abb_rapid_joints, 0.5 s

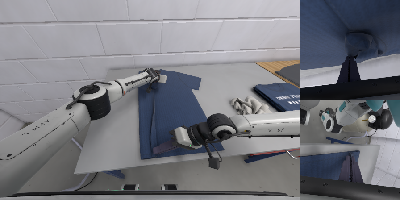R joints 86 55 -117 134 -95 27 -117, 273 -31 828, -7 70 -71, -7 71 70, 4. L joints 75 -11 -94 27 55 -29 38, 767 -79 835, 73 -29 -62, 37 93 0, 2. Torso joints 322. Base. Head 0 48. Camera 149 0 1289, 67 0 -74, 0 -100 0
T_ROB_R: MoveAbsJ [85.6,55.4,-117.4,133.5,-94.6,27.2,-116.7], vmax, fine, tool0;
T_ROB_R: g_MoveTo 4.2;
T_ROB_L: MoveAbsJ [75.0,-10.6,-94.4,27.5,54.8,-28.9,37.6], vmax, fine, tool0;
T_ROB_L: g_MoveTo 1.9;
Set_torso [321.9];
Set_base [0.0,0.0,0.0];
Set_head [-0.1,48.1];

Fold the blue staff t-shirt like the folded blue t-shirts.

T_ROB_R: MoveAbsJ [86.0,56.6,-117.4,133.9,-93.1,27.6,-118.4], vmax, fine, tool0;
T_ROB_R: g_MoveTo 15.5;
T_ROB_L: MoveAbsJ [74.8,-12.6,-93.6,24.2,56.3,-28.4,35.1], vmax, fine, tool0;
T_ROB_L: g_MoveTo 19.9;
Set_base [-0.1,0.0,0.0];
